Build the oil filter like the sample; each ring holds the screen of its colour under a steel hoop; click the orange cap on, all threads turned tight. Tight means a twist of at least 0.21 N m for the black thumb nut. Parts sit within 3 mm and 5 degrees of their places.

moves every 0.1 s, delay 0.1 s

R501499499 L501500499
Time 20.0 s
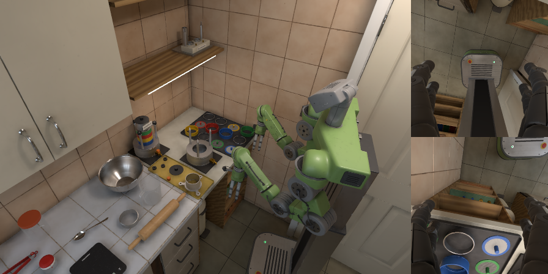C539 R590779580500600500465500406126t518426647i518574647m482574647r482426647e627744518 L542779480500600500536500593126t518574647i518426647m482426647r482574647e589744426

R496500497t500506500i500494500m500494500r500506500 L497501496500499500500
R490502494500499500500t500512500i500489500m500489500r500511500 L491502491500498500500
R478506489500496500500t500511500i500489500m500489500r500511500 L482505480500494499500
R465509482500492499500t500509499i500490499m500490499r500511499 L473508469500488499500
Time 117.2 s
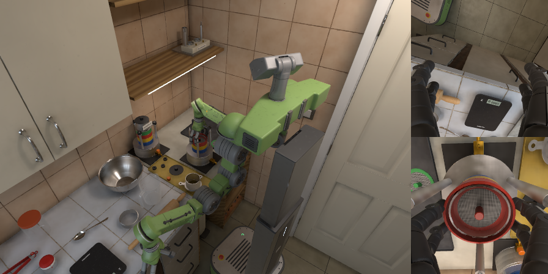C539 R488760564500600500441500419091t518446647i518553647m482553647r482446647e556714531 L447758365500600500469500405126t518574647i518426647m482426647r482574647e499722416

R502498500t500499500i500500501m500500501r500500501
Ri500501500m500501500r500499500
Rt500499500i500501500m500501500r500499500
Rt500499500i500501500m500501500r500499500
Rt500498500i500502500m500502500r500498500
R501495500t500493500i500507500m500506500r500494500
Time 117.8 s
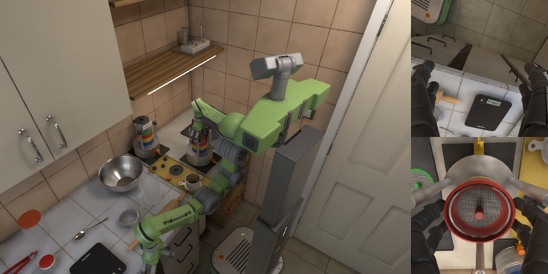C539 R488759564500600500441500419097t518443647i518556647m482556647r482444647e556714532 L447758365500600500469500405126t518574647i518426647m482426647r482574647e499722416

R502490500t500495500r500495500
R502480500t500497500i500503500r500497500
R502469500m500501500
R501462500t500506500i500497500m500496500r500504500
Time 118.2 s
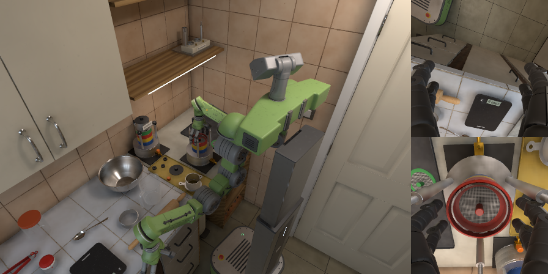C539 R488754565500600500441500419108t518438647i518562647m482561647r482439647e555709532 L447758365500600500469500405126t518574647i518426647m482426647r482574647e499722416

R501464500
R503474504i500497500r500504500
R507487512500501500500i500497500m500497500r500503500
R514499524499504499500i500497500
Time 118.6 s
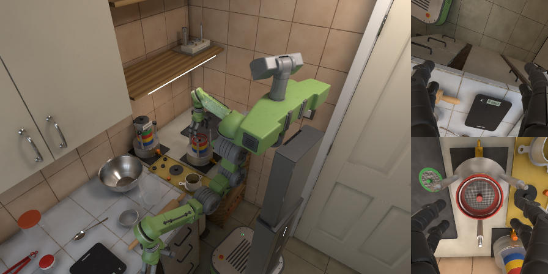C539 R488741566500600500442500419099t518444647i518559647m482557647r482443647e554702533 L447758365500600500469500405126t518574647i518426647m482426647r482574647e499722416

R521508535499508499500i500497500m500496500r500504500
R527514540499511499500t500511501i500482501m500481501r500519501
R532518541500513500500t500501500i500499500m500498500r500502500
R536522537500513500500t500498499i500502499m500504499r500496499
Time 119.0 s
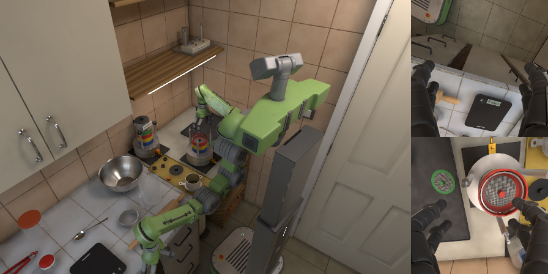C539 R495744578501600499434500425091t518446647i518553647m482551647r482449647e557703538 L447758365500600500469500405126t518574647i518426647m482426647r482574647e499722416

R538525532500514499500t500494499m500510499r500490499e518515508
R540526528501514499500i500504499
R541528525501515500500
R542529522501514500500
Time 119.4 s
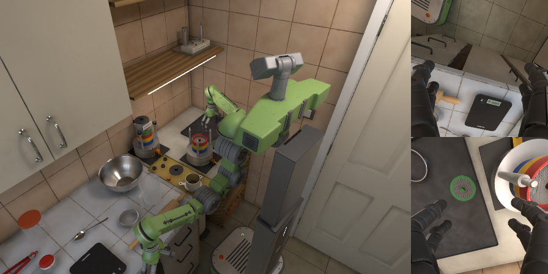C539 R512756593501600499418500442095t518444647i518555647m482555647r482445647e567713542 L447758365500600500469500405126t518574647i518426647m482426647r482574647e499722416

R543530520500514500500
R545531518500513499500
R545531515501513499500
R545530512501512500500
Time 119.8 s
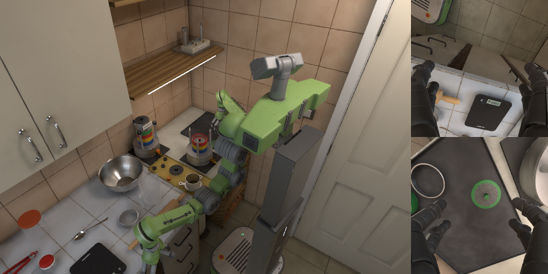C539 R528767601501600498409500458095t518444647i518555647m482555647r482445647e573719542 L447758365500600500469500405126t518574647i518426647m482426647r482574647e499722416

R546529510501511500500
R547529509501511500500
R546528508501510500500
R540525506501508500500e515510492
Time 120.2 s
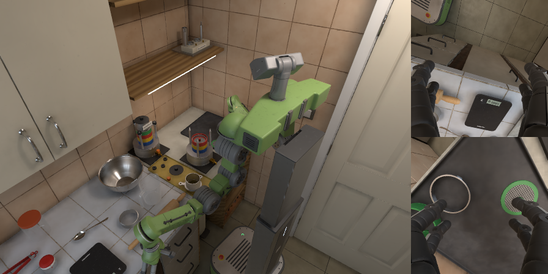C539 R547780605500600499404500474095t518444647i518555647m482555647r482445647e582727538 L447758365500600500469500405126t518574647i518426647m482426647r482574647e499722416

R532519504500505500500e511505494
R522513503500502500500
R512508502
R506504501
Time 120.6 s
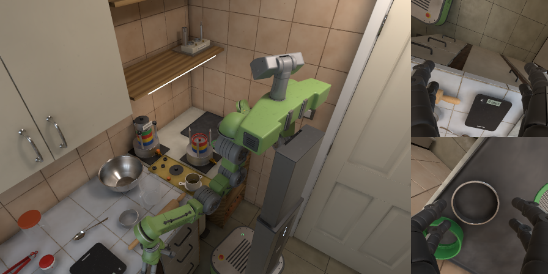C539 R560788608500600499402500482095t518444647i518555647m482555647r482445647e587731536 L448758365500600500469500405126t518574647i518426647m482426647r482574647e499722416

hold
R501500499500501500500
hold
R501499500
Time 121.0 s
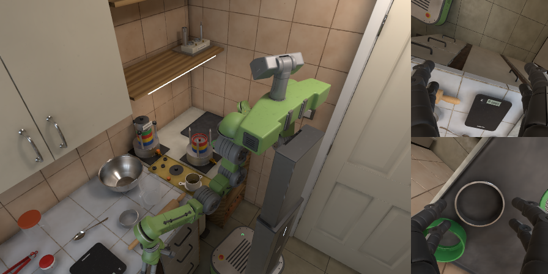C539 R562789608500600499402500482095t518444647i518555647m482555647r482445647e587731536 L447758365500600500469500405126t518574647i518426647m482426647r482574647e499722416

R501503500
R501509500501500500500
R501515500
R501518501
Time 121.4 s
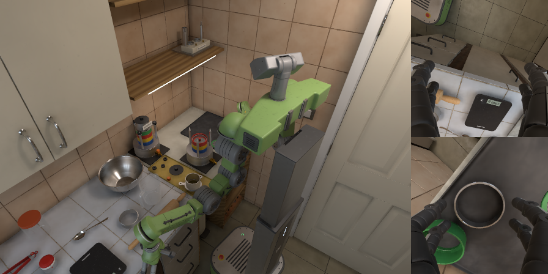C539 R562792608500600500402500483095t518444647i518555647m482555647r482445647e587733535 L447758365500600500469500405126t518574647i518426647m482426647r482574647e499722416

R501517501t500509500i500495500m500495500r500505500
R501512500
R501505500t500506500i500495500r500505500
R501501500t500496500i500495500m500495500r500505500
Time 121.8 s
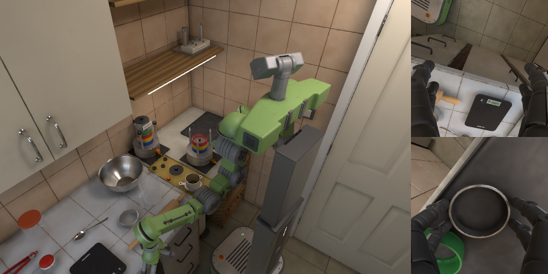C539 R562798608500600500402500482085t519451647i518552647m482552647r482448647e587734535 L447758365500600500469500405126t518574647i518426647m482426647r482574647e499722416

Rt500508500i500483500m500483500r500517500
Rt500522498i500465496m500465496r500534496
R501500500t500533495i500452489m500452489r500549489
hold
Rt499528496i500457491m500457491r500544491
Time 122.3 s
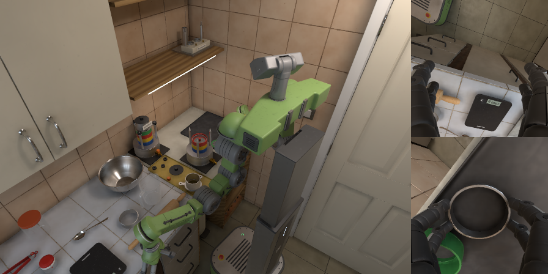C539 R562798608500600500402500482080t519452647i518547647m482548647r482451647e587734535 L447758365500600500469500405126t518574647i518426647m482426647r482574647e499722416

R500501500t499524497i500463493m500463493r500539493
Rt499519499i500469496m500469496r500532496
Rt499515499i500475497m500475497r500527497
Rt499513499i500479498m500479498r500523498
Rt500512500i500481499m500481499r500521499
R501500500t500511500i500482499m500482499r500520499
R501495500i500483499r500519499
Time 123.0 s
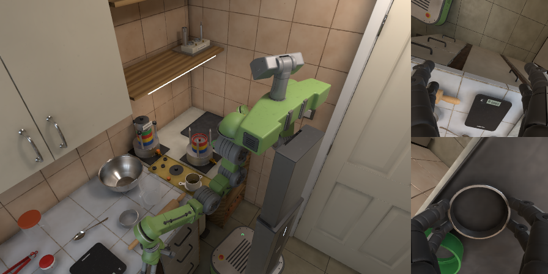C539 R561798608500600500402500482081t519451647i518548647m482549647r482450647e587734536 L447758365500600500469500405126t518574647i518426647m482426647r482574647e499722416

R500490500t499512500i500481499m500481499r500522499
R494483499t499513500i500480499m500480499r500523499
R484480497500501500500
R470482494500504500500i500479498m500479498r500524498
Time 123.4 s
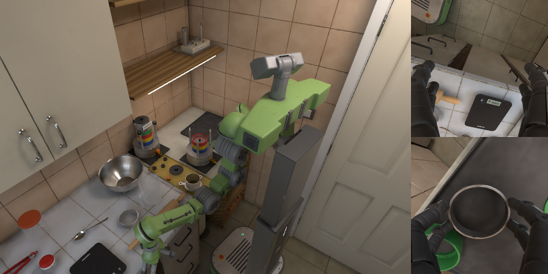C539 R559793608500600500402500483081t519451647i518548647m482549647r482450647e587733536 L448758365500600500469500405126t518574647i518426647m482426647r482574647e499722416

R458486491500506500500t500514499m500478498
R451491490500507500500
R449494490500507500500
R450497490500507501500
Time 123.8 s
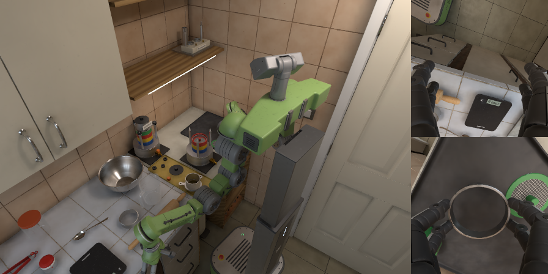C539 R538788604501600500400501492081t519451647i518548647m482548647r482450647e579731539 L447758365500600500469500405126t518574647i518426647m482426647r482574647e499722416

R453499490500506501500
R463500492500505501500
R474501494500503501500t499513500m500479499
R486503497
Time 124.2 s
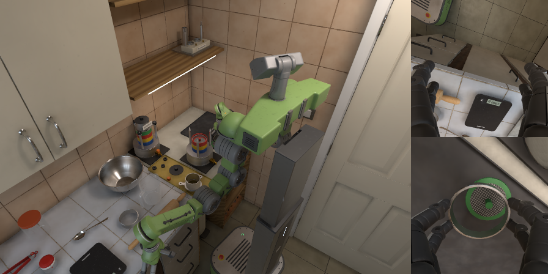C539 R523788601501600500400501500081t519451647i518548647m482548647r482450647e572731541 L447758365500600500469500405126t518574647i518426647m482426647r482574647e499722416

R494503498500501501500
hold
R501500500
Rt500514499i500478498m500478498r500525498
hold
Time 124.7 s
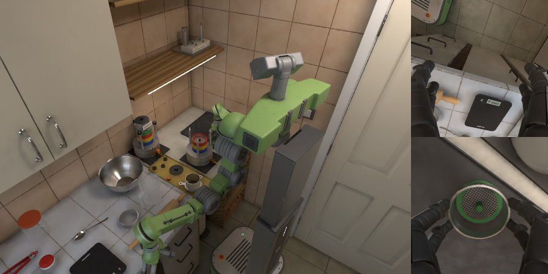C539 R520790600500600500400500501081t519451647i518548647m482549647r482450647e570731542 L447758365500600500469500405126t518574647i518426647m482426647r482574647e499722416

R501500500
R501503501
R501507501
R502509501
R502510500
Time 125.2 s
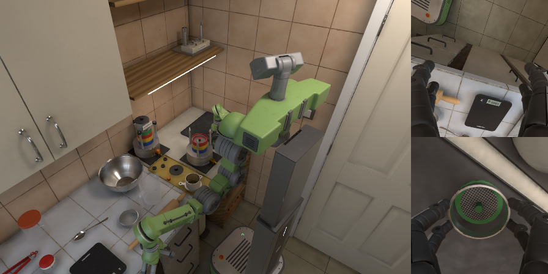C539 R519791600500600500400500501081t519451647i518548647m482549647r482450647e570731542 L447758365500600500469500405126t518574647i518426647m482426647r482574647e499722416

R502510500
R501511500t499510500i500484499m500484499r500518499
R501508500t500503500i500495500m500495500r500506500
R501505500t500499500i500501500m500501500r500499500
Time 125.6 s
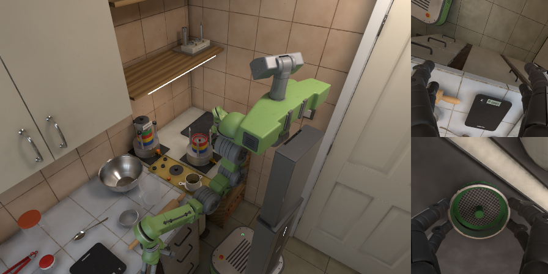C539 R519796600500600500400500501081t519451647i518548647m482549647r482450647e570733542 L447758365500600500469500405126t518574647i518426647m482426647r482574647e499722416

Rt500499500i500501500m500501500r500499500
Rt500498500i500502500m500502500r500498500
Rt500498500i500502500m500502500r500498500
Rt500495500i500505500m500505500r500495500
Rt500496500m500504500r500496500
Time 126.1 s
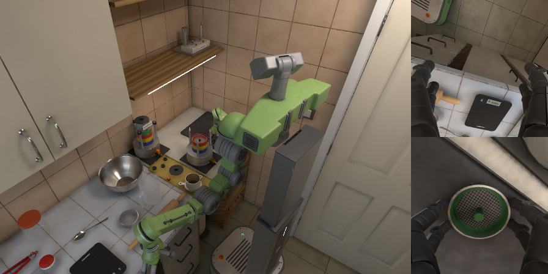C539 R519797600500600500400500501088t519448647i518551647m482552647r482447647e570733542 L447758365500600500469500405126t518574647i518426647m482426647r482574647e499722416

Rr500499500
R502499500t499500500
R502497500
R501496500
R501495500
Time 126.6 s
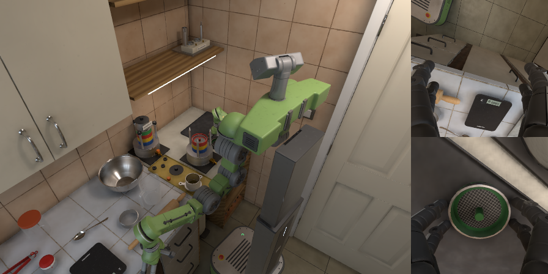C539 R519797600500600500400500501094t518445647i518555647m482555647r482445647e570733542 L447758365500600500469500405126t518574647i518426647m482426647r482574647e499722416

R501493499
R502491500e500494500 Le500501500
R502488500
R501486500t500503500i500498500m500498500r500503500
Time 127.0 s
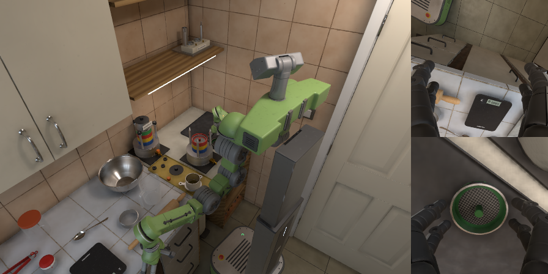C539 R519794600500600500400500501094t518445647i518555647m482555647r482445647e570731542 L447758365500600500469500405126t518574647i518426647m482426647r482574647e499722416

R501485500501499500500t500509500i500492500m500492500r500508500
R501484502502499500500t500512500i500488500m500488500r500512500
R501486502504498500500i500488500m500488500r500512500
R501488503505498501500t500506500i500488500m500488500r500512500
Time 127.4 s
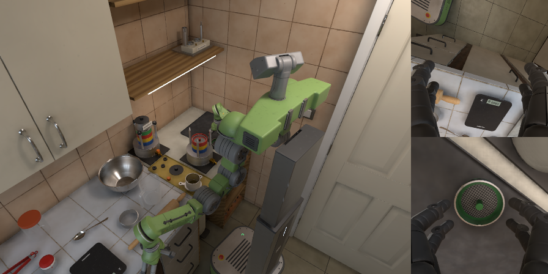C539 R519787601500600503400500500076t518455647i518546647m482547647r482454647e570730541 L447758365500600500469500405126t518574647i518426647m482426647r482574647e499722416

R501491503506497501500t500503500i500488500m500488500r500512500
R502493503507497500500t500504500i500488500m500488500r500512500
R501496504508497500500t500506500i500488500m500488500r500512500
R501497504507497501500t500511500i500488500m500488500r500512500
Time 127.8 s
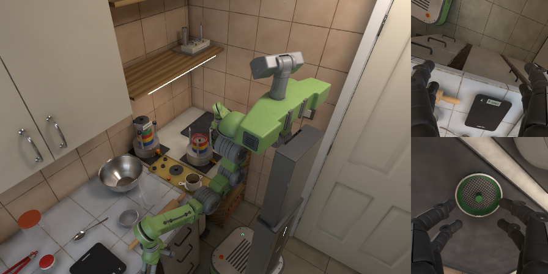C539 R519784602499599512400500495057t518460647i518533647m482533647r482468647e572731538 L447758365500600500469500405126t518574647i518426647m482426647r482574647e499722416

R501499503506497501500t500512500i500488500m500488500r500511500
R501501503506498500500t500512500i500495500m500495500r500505500
R502504502504499500500t500509500
R501505502503499500500t500508498i500487496m500487496r500513496
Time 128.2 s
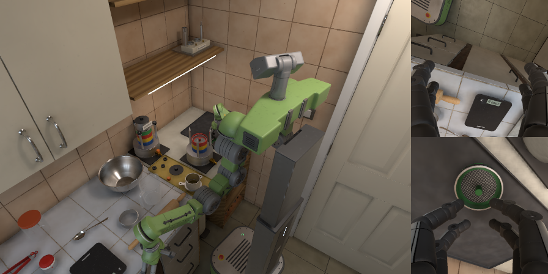C539 R519784604498598520400500492034t518472647i518522647m482522647r482478647e573732536 L447758365500600500469500405126t518574647i518426647m482426647r482574647e499722416

R502506501t500502500i500498500m500497500r500502500
R502505501t500504499i500496499m500496499r500504499
R502503501t500514496i500486494m500486494r500514494
R501502500t500501500i500503501m500503501r500497501
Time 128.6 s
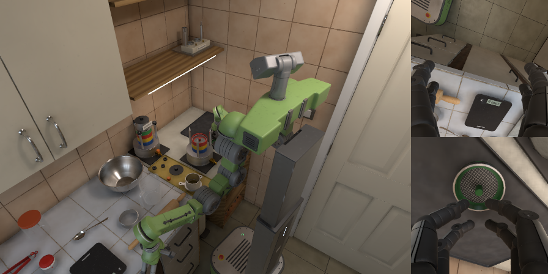C539 R519786604498597522400500491021t518480646i518516646m482516646r482484645e573734535 L447758365500600500469500405126t518574647i518426647m482426647r482574647e498722416

Rt500498501
R502501500r500490504
hold
hold
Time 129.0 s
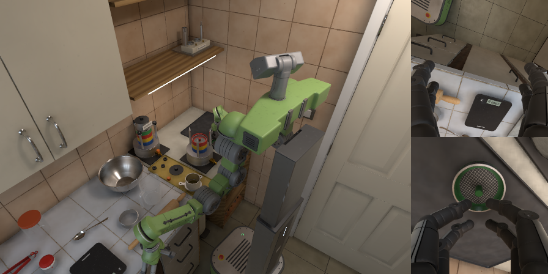C539 R519787604498597522400500491021t518481646i518518646m482518646r482482646e574734535 L447758365500600500469500405126t518574647i518426647m482426647r482574647e499722416

hold
R501506500
R501512499
R501517499
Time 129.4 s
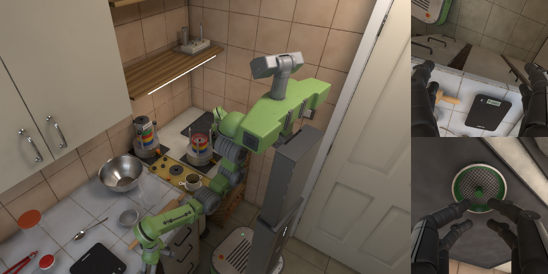C539 R519789604498598522400500491023t518481646i518519647m482519647r482481647e574734535 L447758365500600500469500405126t518574647i518426647m482426647r482574647e498722416

R501517500t500502500i500497500m500497500r500503500 L502499500
R502514500t500504500i500495500m500495500r500505500
R502508499i500495500m500495500r500505500
Rt500504500i500495500m500495500r500505500
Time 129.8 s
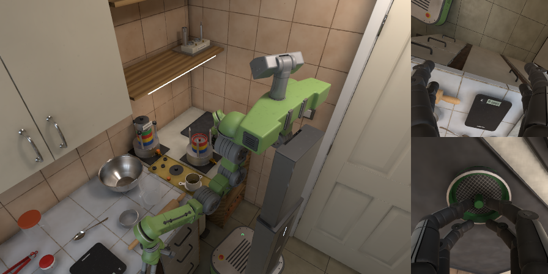C539 R519795604498598522400500491017t518483646i518516647m482516647r482484647e574736535 L447758365500600500469500405126t518574647i518426647m482426647r482574647e499722416

Rt500504500i500495500m500496500r500504500
R501500500t500504500
Rt500505498i500491496m500492496r500509496
Rt500515492i500476487m500478488r500522488
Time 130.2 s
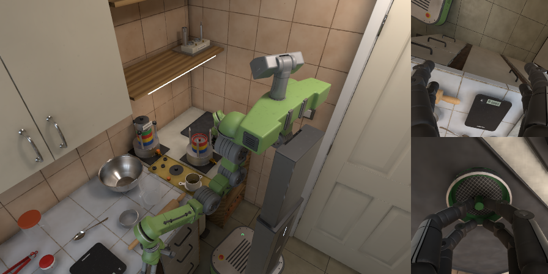C539 R519796604498597522400500491011t518486647i518513647m482511646r482490646e574736535 L447758365500600500469500405126t518574647i518426647m482426647r482574647e499722416

Rt500523488i500467480m500469481r500531481
R502498501t500520489i500471483m500477486r500523486
R502494501t500522489i500469482m500475485r500525485
R504489501
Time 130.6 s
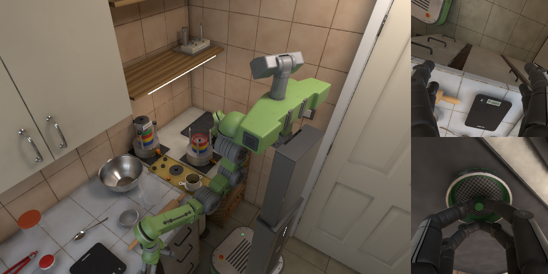C539 R519795604498597522400500491008t518488645i518511646m482505643r482495643e574736535 L447758365500600500469500405126t518574647i518426647m482426647r482574647e499722416

R513487506i500468481
R524487512
R535486518
R544485522t500521489i500469482m500476486r500524486
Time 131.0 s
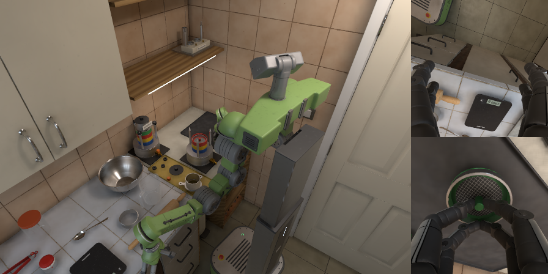C539 R526791608498597522400500491007t518488646i518511646m482505643r482495643e576736535 L447758365500600500469500405126t518574647i518426647m482426647r482574647e499722416

R548486524
R549487525500500500500
R548488526
R548490525t500520490i500470483m500477486r500523486
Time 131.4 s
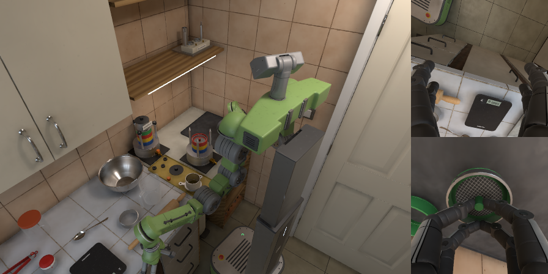C539 R545785618497597522400499491007t518488645i518511646m482505643r482495643e582735536 L448758365500600500469500405126t518574647i518426647m482426647r482574647e499722416

R546493526
R544496525
R537500521
R527502516
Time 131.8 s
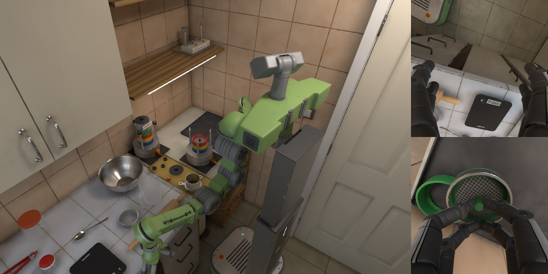C539 R565783630497597522400499491007t518488646i518511646m482505643r482495643e587733542 L448758365500600500469500405126t518574647i518426647m482426647r482574647e499722416

R516503510
R509502504i500471484m500478487r500522487
R504500501
Rt500519490
